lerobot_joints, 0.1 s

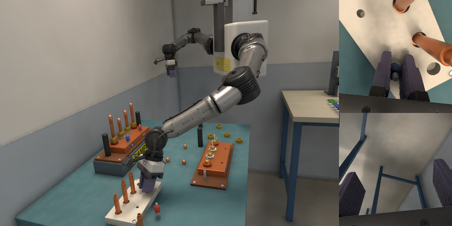R joints 5 102 -13 138 -87 76 -135, 309 -399 278, 0 0 -100, 0 -100 0, 94. L joints 65 57 -92 65 74 -46 -143, 595 540 45, 32 12 -94, 35 -94 0, 15. Torso joints 454. Base. Camera 605 1237 519, -15 -94 -30, -98 18 -8
{"right_j1.pos": 5.1, "right_j2.pos": 102.3, "right_j3.pos": -12.5, "right_j4.pos": 137.6, "right_j5.pos": -86.9, "right_j6.pos": 76.1, "right_j7.pos": -134.7, "right_grip.pos": 100, "left_j1.pos": 65.2, "left_j2.pos": 57.3, "left_j3.pos": -92.5, "left_j4.pos": 65.1, "left_j5.pos": 74.0, "left_j6.pos": -46.2, "left_j7.pos": -143.0, "left_grip.pos": 16, "t1.pos": 454.2, "forward.pos": 0.0, "left.pos": 0.0, "turn_left.pos": 0.0}

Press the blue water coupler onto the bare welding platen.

{"right_j1.pos": 5.0, "right_j2.pos": 102.2, "right_j3.pos": -12.4, "right_j4.pos": 137.6, "right_j5.pos": -87.0, "right_j6.pos": 76.1, "right_j7.pos": -134.6, "right_grip.pos": 100, "left_j1.pos": 66.6, "left_j2.pos": 58.7, "left_j3.pos": -92.1, "left_j4.pos": 67.5, "left_j5.pos": 73.6, "left_j6.pos": -48.2, "left_j7.pos": -142.4, "left_grip.pos": 0, "t1.pos": 454.3, "forward.pos": -0.1, "left.pos": 0.1, "turn_left.pos": 0.0}
